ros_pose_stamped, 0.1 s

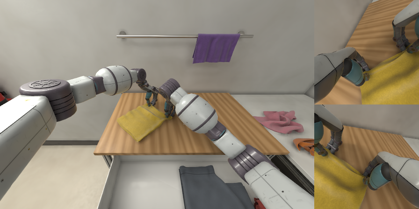R 808 -74 177, -12 20 -97, 74 -63 -22, 1, tips 24 51 151, 31 72 154, 6 72 154. L 938 51 175, -20 12 -97, -64 73 23, 2, tips 20 -49 151, 30 -72 153, 6 -73 153. Base. Head 0 36. Camera 239 0 682, 81 0 -59, 0 -100 0
right_pose: {position: {x: 0.8081, y: -0.0745, z: 0.1772}, orientation: {x: -0.903, y: -0.414, z: 0.012, w: 0.115}}
right_gripper: {position: 0.0010}
right_thumb: {thumb_x: 0.0235, thumb_y: 0.0507, thumb_z: 0.1507}
right_index: {index_x: 0.0306, index_y: 0.0721, index_z: 0.1538}
right_middle: {middle_x: 0.0061, middle_y: 0.0720, middle_z: 0.1536}
left_pose: {position: {x: 0.9376, y: 0.0510, z: 0.1754}, orientation: {x: 0.355, y: -0.927, z: -0.094, w: 0.074}}
left_gripper: {position: 0.0025}
left_thumb: {thumb_x: 0.0198, thumb_y: -0.0495, thumb_z: 0.1507}
left_index: {index_x: 0.0297, index_y: -0.0720, index_z: 0.1532}
left_middle: {middle_x: 0.0061, middle_y: -0.0727, middle_z: 0.1534}
base: {forward: 0.0000, left: 0.0000, turn_left: 0.000}
head: {pan: 0.001, tilt: 0.628}

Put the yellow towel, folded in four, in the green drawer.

right_pose: {position: {x: 0.8079, y: -0.0745, z: 0.1740}, orientation: {x: -0.903, y: -0.413, z: 0.014, w: 0.115}}
right_gripper: {position: 0.0000}
right_thumb: {thumb_x: 0.0255, thumb_y: 0.0758, thumb_z: 0.1399}
right_index: {index_x: 0.0294, index_y: 0.0522, index_z: 0.1458}
right_middle: {middle_x: 0.0067, middle_y: 0.0627, middle_z: 0.1496}
left_pose: {position: {x: 0.9380, y: 0.0516, z: 0.1732}, orientation: {x: 0.355, y: -0.927, z: -0.095, w: 0.074}}
left_gripper: {position: 0.0000}
left_thumb: {thumb_x: 0.0249, thumb_y: -0.0739, thumb_z: 0.1404}
left_index: {index_x: 0.0287, index_y: -0.0540, index_z: 0.1462}
left_middle: {middle_x: 0.0061, middle_y: -0.0638, middle_z: 0.1494}
base: {forward: -0.0001, left: 0.0000, turn_left: 0.000}
